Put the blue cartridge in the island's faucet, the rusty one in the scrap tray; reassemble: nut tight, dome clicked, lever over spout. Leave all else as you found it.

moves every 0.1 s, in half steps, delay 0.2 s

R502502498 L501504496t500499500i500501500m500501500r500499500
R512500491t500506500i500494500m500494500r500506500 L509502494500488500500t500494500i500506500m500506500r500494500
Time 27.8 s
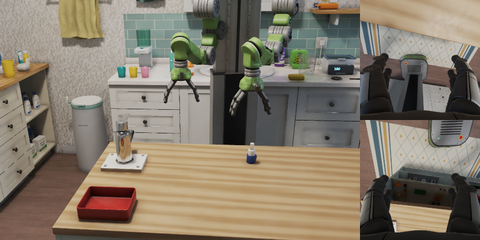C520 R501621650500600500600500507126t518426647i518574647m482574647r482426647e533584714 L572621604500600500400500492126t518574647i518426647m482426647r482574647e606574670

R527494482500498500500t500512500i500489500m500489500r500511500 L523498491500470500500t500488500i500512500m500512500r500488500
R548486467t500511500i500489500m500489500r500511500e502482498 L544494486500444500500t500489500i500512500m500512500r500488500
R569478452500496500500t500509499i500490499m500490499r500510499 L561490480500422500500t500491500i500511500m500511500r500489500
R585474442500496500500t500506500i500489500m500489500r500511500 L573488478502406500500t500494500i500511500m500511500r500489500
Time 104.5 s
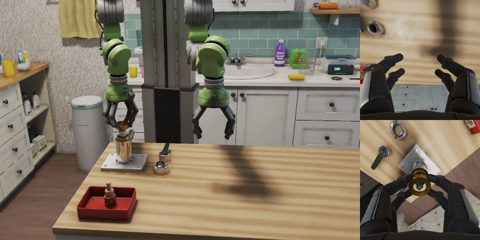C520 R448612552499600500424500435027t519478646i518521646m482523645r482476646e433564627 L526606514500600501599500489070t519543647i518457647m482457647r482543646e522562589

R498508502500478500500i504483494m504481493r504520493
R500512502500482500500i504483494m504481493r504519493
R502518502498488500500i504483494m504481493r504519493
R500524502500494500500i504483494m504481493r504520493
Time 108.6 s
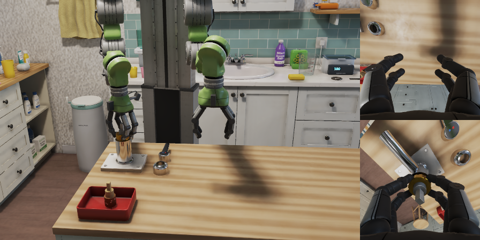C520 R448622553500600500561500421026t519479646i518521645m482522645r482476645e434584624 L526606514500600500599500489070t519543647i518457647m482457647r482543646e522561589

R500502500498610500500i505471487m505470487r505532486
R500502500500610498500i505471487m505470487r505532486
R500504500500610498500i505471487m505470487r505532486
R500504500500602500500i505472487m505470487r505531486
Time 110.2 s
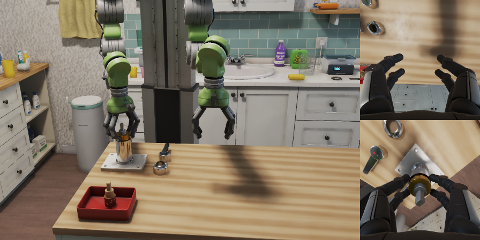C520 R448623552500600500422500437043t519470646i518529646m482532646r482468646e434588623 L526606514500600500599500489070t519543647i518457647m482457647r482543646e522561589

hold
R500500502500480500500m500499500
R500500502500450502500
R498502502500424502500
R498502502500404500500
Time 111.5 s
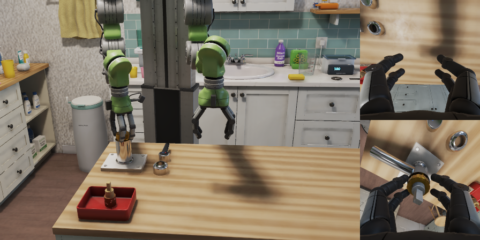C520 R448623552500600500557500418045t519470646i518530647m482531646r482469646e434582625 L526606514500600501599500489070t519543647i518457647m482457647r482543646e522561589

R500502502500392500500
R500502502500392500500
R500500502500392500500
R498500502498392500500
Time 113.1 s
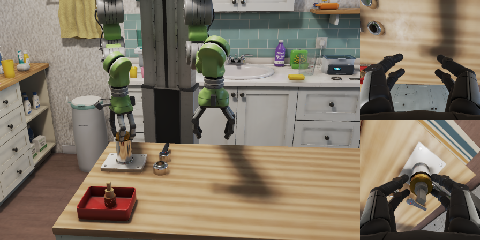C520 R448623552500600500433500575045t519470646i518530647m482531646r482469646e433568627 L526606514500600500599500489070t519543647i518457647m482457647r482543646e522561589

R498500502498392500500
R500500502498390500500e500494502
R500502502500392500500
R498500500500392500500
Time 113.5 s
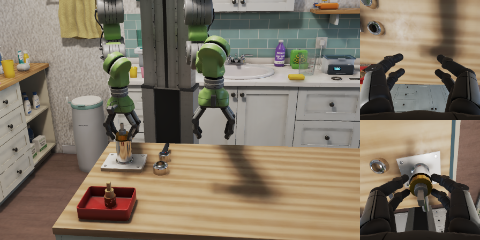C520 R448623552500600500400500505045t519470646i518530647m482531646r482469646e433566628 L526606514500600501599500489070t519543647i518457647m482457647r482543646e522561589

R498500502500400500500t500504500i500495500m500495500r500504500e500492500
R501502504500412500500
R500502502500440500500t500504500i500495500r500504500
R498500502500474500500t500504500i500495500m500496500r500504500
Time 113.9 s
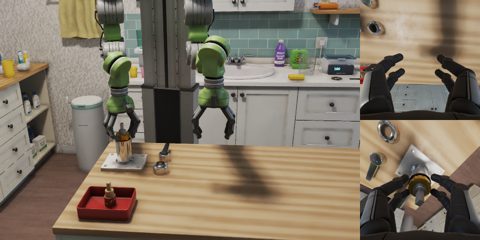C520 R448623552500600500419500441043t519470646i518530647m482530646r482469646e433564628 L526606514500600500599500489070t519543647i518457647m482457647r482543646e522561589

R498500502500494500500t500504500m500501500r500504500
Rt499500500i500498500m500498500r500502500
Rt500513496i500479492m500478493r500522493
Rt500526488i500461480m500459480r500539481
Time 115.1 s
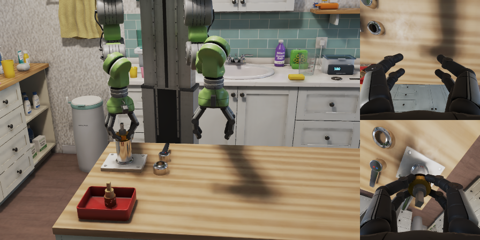C520 R448623552500600500404500471018t520483644i518518645m482523646r482475646e433566627 L526606514500600501599500489070t519543647i518457647m482457647r482543646e522561589

R503500505498608500500t498513495i501475488m501469486r501532486
R505500503500608498500t498511496i501477490m501471488r501530488
R505500503500610498500t498510496i501478490m501472488r501528488
R507500503500610500500t498509496i501479491m501473489r501527489
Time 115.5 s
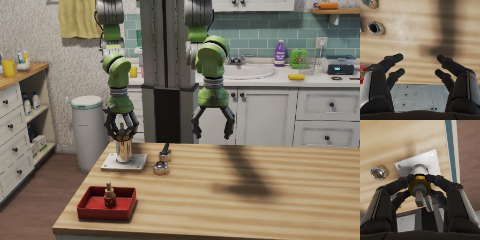C520 R447623552500600500417500556019t520483644i518518645m482524646r482475646e433571627 L526606514500600500599500489070t519543647i518457647m482457647r482543646e522561589

R507500503500608500500t498508497i501480492m501475491r501525491
R508500500500608500500t498507497i501481492m501476491r501524491
R508500500498610500500i501481492m501476491r501524491
R508500498498610500500i501481493m501476491r501523492
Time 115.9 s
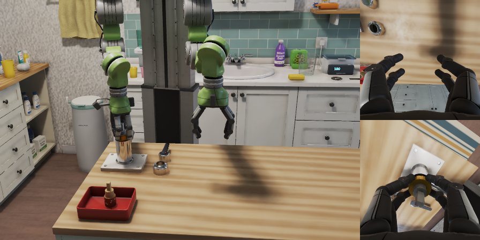C520 R447623552500600500482500598020t520483644i518519645m482525646r482475646e433575626 L525606514500600500599500489070t519543647i518457647m482457647r482543646e522561589

R508500498500610498500i502481492m502476490r502524491
R507500496500608498500t498508497i502479492m502474490r502525491
R507500494500608500500i502479491m502474490r502526490
R507500494498608500500t497510496i502477490m502471488r502528489
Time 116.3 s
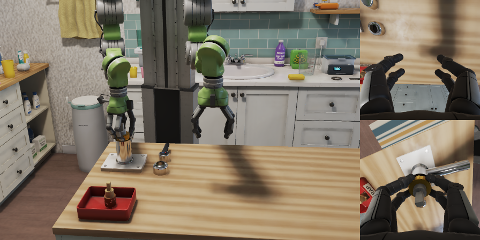C520 R447623553500600500558500582021t520482644i518519645m482524646r482475646e433580626 L526606514500600500599500489070t519543647i518457647m482457647r482543646e522561589

R506500492498610500500i502477490m502472488r502527489
R505500493500610500500i502478491m502473489r502527489
R502500491500610500500i502478491m502473489r502527489
R502500491500608500500t498513494i500476489m500472488r500529488e502506491
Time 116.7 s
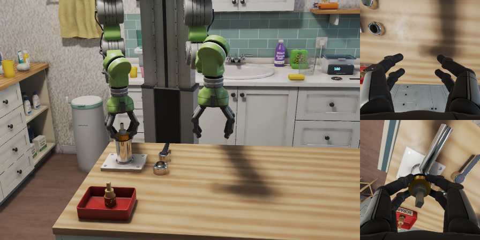C520 R448623553500600500599500516020t520482644i518518645m482524646r482475646e434583625 L526606515500600500599500489070t519543647i518457647m482457647r482543646e522561589

R500500492498608500500t498514494i500475489m500471488r500531488e501498496
R498500492498610500500t498516493i500474487m500470487r500533486e501498496
R496500493498610500500t498517492i500473486m500469486r500534485e499498496
R497500495500608500500i500474487e499496496
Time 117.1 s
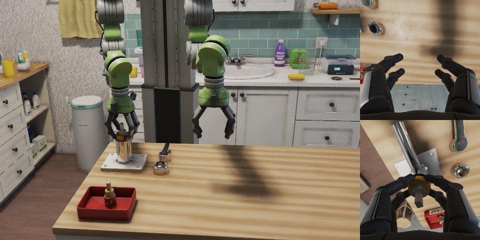C520 R449623553500600500581500441020t520481645i518517645m482523645r482474646e434584625 L526606514500600500599500489070t519543647i518457647m482457647r482543646e522561589

R497500495500608498500t498516493i500475488m500470487r500533486
R495500497498610498500i500474487m500469486r500534485e499502496
R496498499498610500500t498517493i500473487m500468486r500535485
R496500499500608500500
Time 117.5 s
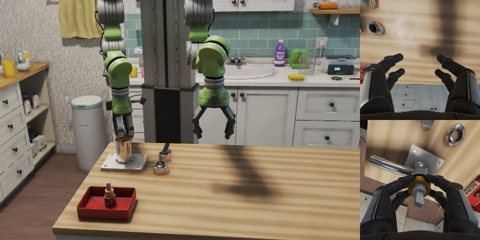C520 R449623552500600500515500401019t520482644i518517645m482523645r482474646e434585624 L526606514500600501599500489070t519543647i518457647m482457647r482543646e522561589

R496500501500610500500
R497500503498602500500t498516493i500474488m500469487
R498500502498588500500t499514494i500476489m500471488r500531487
R499500504498558498500t499507498i500488496m500485496r500516496
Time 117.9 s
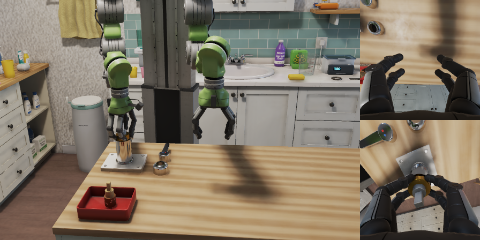C520 R448623552500600500441500419019t520482644i518517645m482523646r482474646e434587623 L526606514500600501599500489070t519543647i518457647m482457647r482543646e522561589

R499500504500526498500t500499500i500499500m500499500r500500501
Ri500501500m500501500r500499500
R499500504500500500500t500498500r500499500
Ri500501499m500501499r500499499
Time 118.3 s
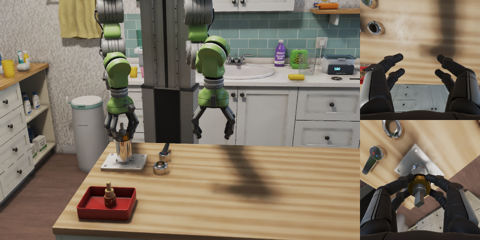C520 R448623552500600500422500438022t521481645i518519646m482525646r482473647e434589623 L526606514500600501599500489070t519543647i518457647m482457647r482543646e522561589

R499502504t499497500i500502499m500502499r500497499
Rt499491501i500509500m500505500r500494500
Rt498489501i500511500m500506500r500495500
Ri500511501m500504500r500498500
Rt499497501i500504501m500501501r500502500
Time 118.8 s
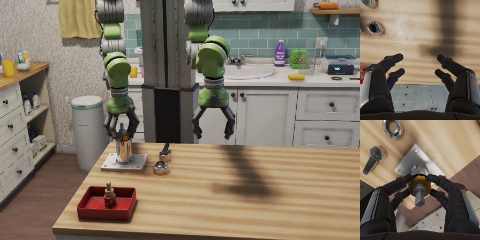C520 R448623552500600500422500438035t520474645i518525645m482529646r482468646e434589623 L526606514500600500599500489070t519543647i518457647m482457647r482543646e522561589

R500502502500480500500m500499501
R500502502500450500500
R498502502500422500500
R498500502500404500500
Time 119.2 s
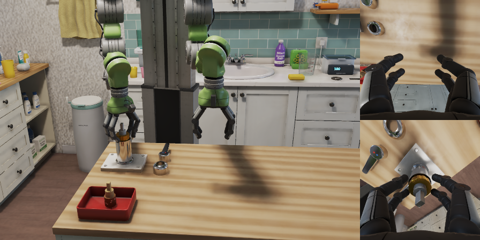C520 R448623552500600500429500430047t519469647i518532646m482532647r482469646e434588623 L526606514500600501599500489070t519543647i518457647m482457647r482543646e522561589

R498500502500396500500
R500502502500392500500
R500502502500392500500
R500500502498392500500
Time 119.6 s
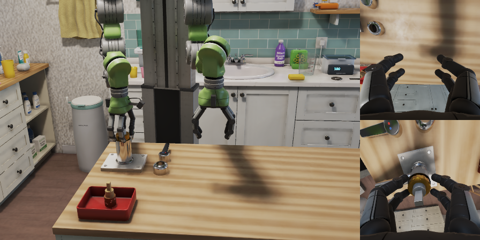C520 R448623552500600500491500400046t519469647i518531646m482531647r482469646e434585624 L526606514500600500599500489070t519543647i518457647m482457647r482543646e522561589

R498500502498392500500
R498502502500392500500
R498502502500392500500
R500502502500392500500
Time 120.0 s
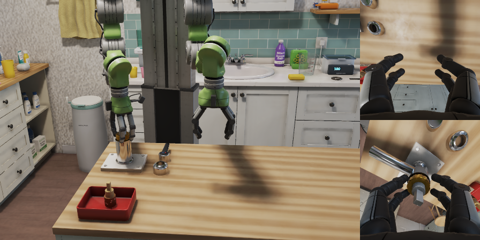C520 R448623552500600499557499418046t519469647i518531646m482531647r482469646e434584625 L526606514500600501599500489070t519543647i518457647m482457647r482543646e522561589

R500500502500392502500
R500500502500392502500
R498500502500392500500
R498502502500392500500
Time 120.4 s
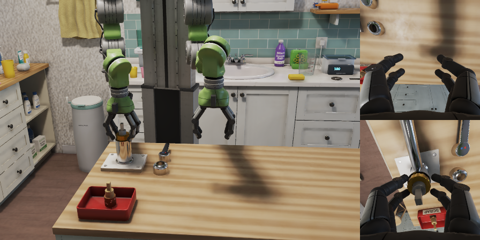C520 R448623552500600500600500492046t519469647i518531646m482531647r482469646e434579625 L526606514500600501599500489070t519543647i518457647m482457647r482543646e522561589

R498502502500392500500
R500502502500390500500
R500502502500390500500
R499502504500392500500
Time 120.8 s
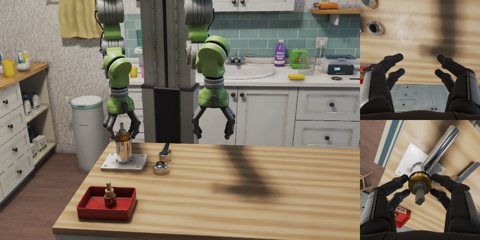C520 R448623552500600500576500566046t519469647i518531646m482531647r482469646e433576626 L526606514500600501599500489070t519543647i518457647m482457647r482543646e522561589

R498500502500392500500
R498500502498392500500
R500500502498392500500
R500502502500392500500
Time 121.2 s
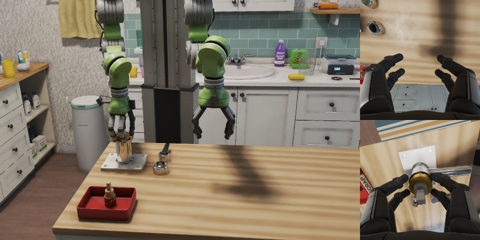C520 R448623552500600500516500599046t519469647i518531646m482531647r482469646e433574627 L526606514500600501599500489070t519543647i518457647m482457647r482543646e522561589

R500500502500392500500
R498500502500392500500
R498502502500392500500
R498502502500392500500
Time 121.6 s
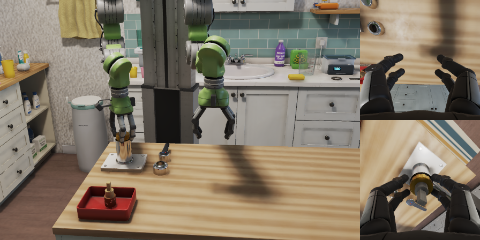C520 R448623552500600500433500574046t519469647i518531646m482531647r482469646e433569627 L526606514500600501599500489070t519543647i518457647m482457647r482543646e522561589

R498502502500392500500
R501500504500392500500
R500500502500392500500
R498500502500392500500m500499500e500496500
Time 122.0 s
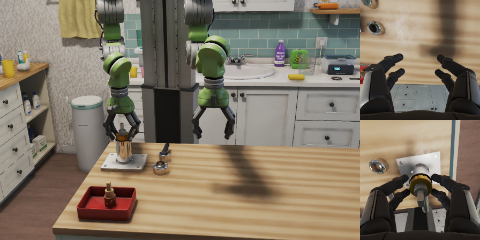C520 R448623552500600500400500505046t519469647i518531646m482531647r482469646e433566628 L526606514500600500599500489070t519543647i518457647m482457647r482543646e522561589

R498502502500400500500t500505500i500495500m500495500r500504500
R498502502500412500500
R500500502500440500500t500505500m500495500r500504500
R500500502500474500500t500505500i500496500m500495500r500504500
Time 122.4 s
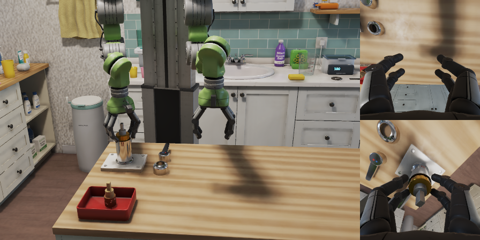C520 R448623552500600500424500435042t519471647i518529646m482529647r482471646e433565628 L526606514500600500599500489070t519543647i518457647m482457647r482543646e522561589

R500502502500494500500i500496500r500499500
Rt500506498i500491498m500490497r500509498
Rt500520492i500471488m500468486r500532488
Rt500531484i500458476m500454473r500546475
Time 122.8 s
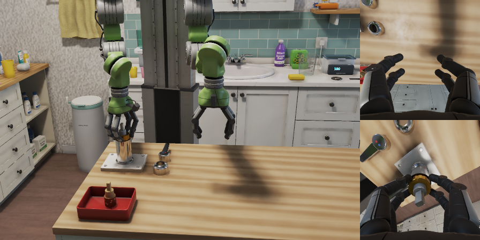C520 R448623552500600500438500422032t519476647i518524646m482526647r482472646e433564628 L526606514500600500599500489070t519543647i518457647m482457647r482543646e522561589

Rt500528486i500463479m500457476r500542477
R498500502t499522490i500468484m500461480r500538482
Rt498517492i500473487m500466484r500533485
Rt498515494i500476489m500469486r500530487
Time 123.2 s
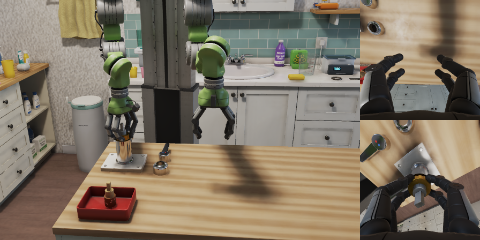C520 R448623552500600500438500422021t521482644i518519645m482523646r482475646e433564627 L526606514500600501599500489070t519543647i518457647m482457647r482543646e522561589

Rt498513495i500478491m500471488r500528489
Ri500479491r500527490
Rt498512495i500480492m500473489
Ri501481492m501474489r501526490
R498500502498506498500t498511496i501482493m501475490r501526490
R498500502498534498500i501482493m501475490r501526490
R498500502500564500500i501482493m501474490r501527490
R498500502500588500500
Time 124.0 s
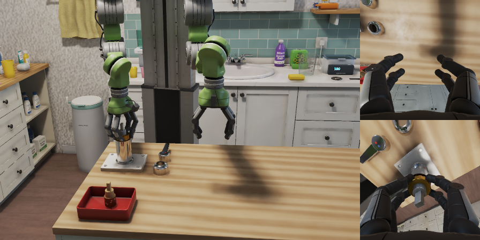C520 R448623552500600500430500429023t520480645i518519645m482523646r482474646e433565628 L526606514500600501599500489070t519543647i518457647m482457647r482543646e522561589

R498500502500602500500t498513495i501481492m501473489r501528489
R501500504500608500500t498515494i501478490m501470487r501530488
R501500504500608500500t498517493i501475489m501468485r501533486
R503500503500608500500i501474488m501466484r501533485
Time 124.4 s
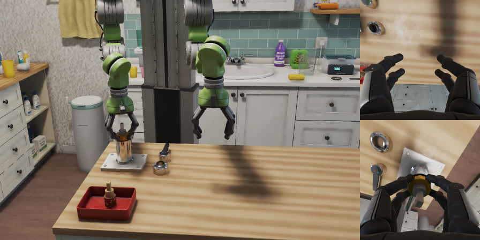C520 R448623552500600500400500491023t520481645i518519645m482524646r482474646e433568627 L526606514500600501599500489070t519543647i518457647m482457647r482543646e522561589

R503500503498608500500i501475489m501468486r501532487
R503500503498608500500t498515493i501476489m501469486r501531487
R504500501500608500500t498514494i501477490m501470487r501529488e502510498
R504500501500610498500i501478491m501471488r501528489
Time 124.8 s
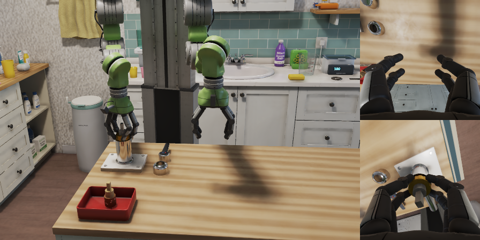C520 R447623552500600500423500564022t520481645i518519645m482524646r482475646e433572627 L526606514500600500599500489070t519543647i518457647m482457647r482543646e522561589

R504500501500608498500i501477490m501471487r501529488
R506500499500608500500i501477490m501470487r501529488
R506500499498608500500i501477490m501470487r501529488
R506500499498608500500i502476489m502469487r502529488
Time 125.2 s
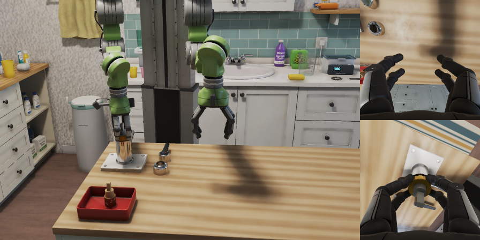C520 R447623553500600501492499600022t520481645i518520645m482524646r482475646e433575627 L526606514500600500599500489070t519543647i518457647m482457647r482543646e522561589

R505500497498610500500t498515494i502475489m502469487r502530488
R505500495500610500500i502474488m502468486r502531486
R505500495498608500500i502474488m502468486r502531486
R503500495498608500500i502475488m502468486r502530487
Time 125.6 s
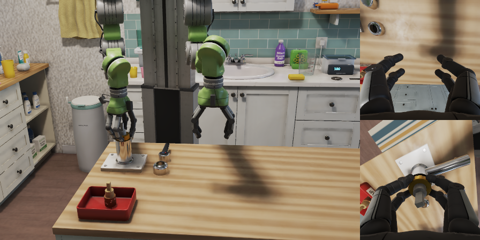C520 R447623553500600500566499576023t520481645i518520645m482524646r482475645e433579626 L526606514500600500599500489070t519543647i518457647m482457647r482543646e522561589

R503500493498608500500i502475489m502469487r502530488
R503500493500610500500i502476489m502469487r502530488
R501500494500610500500i502476489m502469487r502530488
R501500494500608500500t498515494i502476489m502470487r502530488
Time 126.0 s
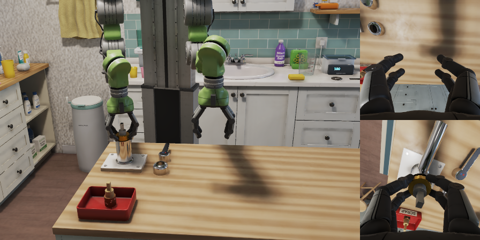C520 R448623553501600500599499516023t520481645i518520645m482524646r482475645e433582626 L526606515500600500599500489070t519543647i518457647m482457647r482543646e522561589

R499500494500608502500i502476490m502470488r502529488e503504493
R499500494500610502500i502477490m502470488r502529488e501498496
R497502495498610500500t498514494i502477490m502471488r502529488e499496496
R497502495498608500500i502478490m502471488r502529488e499496496
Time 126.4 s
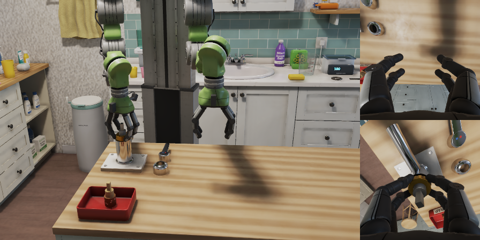C520 R448623553500600500581500441023t520481645i518519645m482524646r482475646e434585625 L526606514500600500599500489070t519543647i518457647m482457647r482543646e522561589

R495502497500608500500i502479491m502472489r502529489
R495502497500610500500i502479491m502472488r502529488e499498496 Le500500500
R496502499500610500500t498515494i502478490m502471488r502530488
R496502501500610500500i502477490m502470488r502530488
